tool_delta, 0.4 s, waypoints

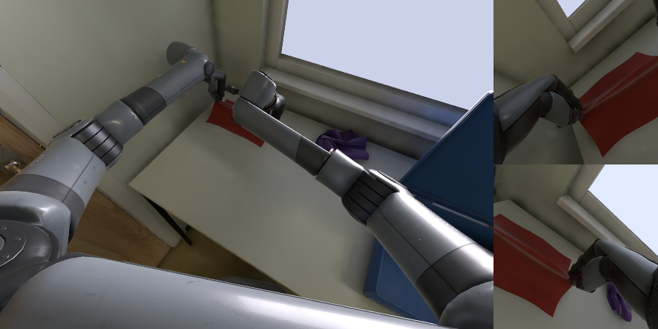R 72 516 538, 0 100 1, 56 -1 83, 0, tips 16 37 124, 24 50 125, 6 51 125, -13 47 121. L -108 518 657, 0 100 0, -56 -1 -83, 0, tips 17 -38 123, 24 -51 124, 6 -49 124, -13 -48 121. Base. Head 10 56. Camera 1396, 0 83 56, 100 0 0

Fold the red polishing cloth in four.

R495497459496499500500t505528488i499484493m500492496r499500500 L506503458505500500500t503474488i499514493m500508496r500500500 B500500500
